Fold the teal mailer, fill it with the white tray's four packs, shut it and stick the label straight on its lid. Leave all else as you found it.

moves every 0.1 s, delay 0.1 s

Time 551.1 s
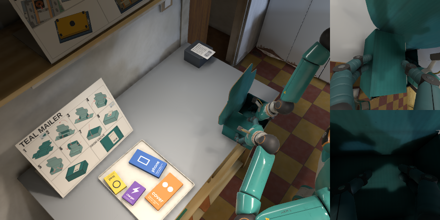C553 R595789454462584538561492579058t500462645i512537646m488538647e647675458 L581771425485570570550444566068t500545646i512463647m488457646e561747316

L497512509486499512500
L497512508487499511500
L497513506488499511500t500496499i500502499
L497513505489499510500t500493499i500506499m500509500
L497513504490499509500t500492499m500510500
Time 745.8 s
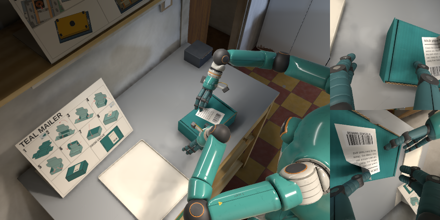C553 R537762449467578447460437433061t500460639i512539640m488538640e627735492 L530776417472585544562481576126t500574645i512427647m488427647e522729321

hold
R500502501 Lt500496502
R501506502503500498500t500500499i500500499m500500499
R501509502506500495500t500502497i500497496m500498496
R501508502509500494500t500502499i500499500m500499500
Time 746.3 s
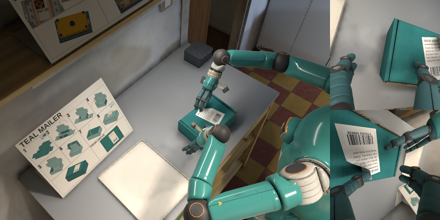C553 R537763449468579448459439432061t500460639i512539640m488538640e627735492 L530776417472585544562481576126t500574646i512427647m488427647e522729321

R501507502511500494500t500507499i500495500m500496500
R501507502511500493500t500502497i500497495m500497495
R501506502510501493500t500502494m500497493
R501505502509500494500t500500494i500498493m500498493
R501505502508500495500t500501496i500497496m500497496
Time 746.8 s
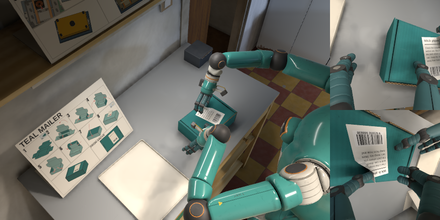C553 R538768450478591464452458423051t500465635i512533635m488533635e621729489 L530776417472585544562481576126t500574646i512427647m488427647e522729321

R501504502507500496500t500502497i500496498m500496498 Lt500496501
R501504503507500496500i500496499m500496499
R500504502507500495500t500503499i500496499m500496499
R501504501508500495500t500503500i500494500m500495500
R501504502507500496500t500503500m500495500
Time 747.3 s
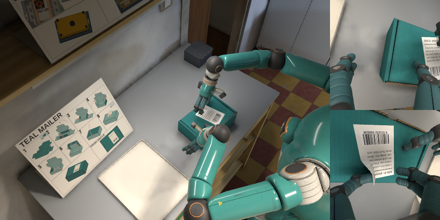C553 R538770451487597477449474418044t500467629i512529631m488529631e617725486 L530776417472585544562481576126t500574645i512427647m488427647e522729321

R501503503506500496500t500507500i500495500m500495500
R501503502506500496500m500496500
R501502502505500497500i500495500m500495500
R501502503504500497500t500503500
R501503503505500497500t500503500i500495500m500495500
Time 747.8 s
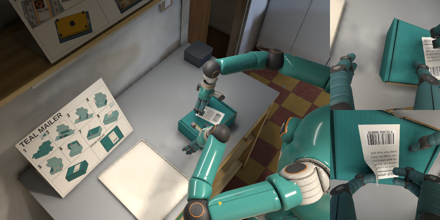C553 R539772452494599489448488415030t500475629i512522631m488522631e613723483 L530776417472585544562481576126t500574645i512427647m488427647e522729321

R501503502505500497500t500503500
R501502502504500498500t500504500
Rt500504500 Lt500496502
R500501501501500499500t500500499i500499500
Rt500502498i500497499m500497499
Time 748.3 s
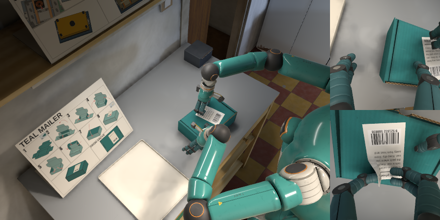C553 R540773454498600497448496415021t500479630i512517631m488517631e611721481 L530776417472585544562481576126t500574645i512427647m488427647e522729321

Rt500501500i500499500m500499500
Rt500503501i500498500m500498500
R500501502t500502500i500499500m500499500
R501502503501500500500t500505498i500496498m500496498
R501502503501500499500t500501500i500499500m500499500
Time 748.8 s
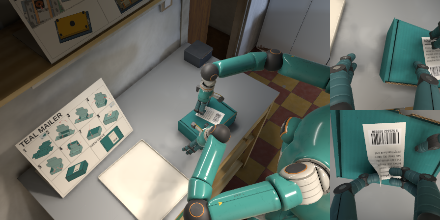C553 R540773454498600497448497415017t500482629i512515630m488516630e611721480 L530776417472585544562481576126t500574646i512427647m488427647e522729321

R501502503501500499500t500504499i500497499m500497499
R501502503501500499500t500502501i500498501m500498501
R501502503501500499500t500504501i500497501m500497501
Rt500504498i500497499m500497499
R500501501t500502500i500499500m500499500
